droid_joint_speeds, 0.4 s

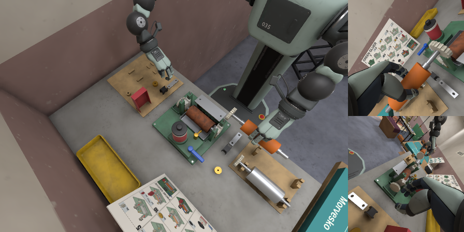R joints 135 28 12 88 -12 -53 -91, 518 -202 167, 1 -1 -100, -1 100 -1, 26, tips 12 20 104, 20 59 105, 5 59 105, -8 34 55. L joints 156 24 21 128 30 7 -6, 478 198 182, 1 0 -100, -100 0 -1, 35, tips 13 -15 105, 19 -63 105, 5 -62 105, -8 -35 47. Torso joints 694. Base. Camera 779 164 715, -26 -34 -90, -72 69 -5

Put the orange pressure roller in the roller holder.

[-0.01, 0.00, 0.00, -0.01, 0.00, 0.00, 0.00, 0.67, 0.000, 0.000, 0.000, 0.000, 0.000, 0.000, 0.000, 0.000, 0.000, 0.000, 0.000, 0.000, 0.06, 0.80, -0.68, 0.02, -0.21, 0.28, -1.00, 0.75, 0.000, 0.000, 0.000, 0.000, 0.000, 0.000, 0.000, 0.000, 0.000, 0.000, 0.000, 0.000, 0.001, 0.000, 0.000, 0.000]
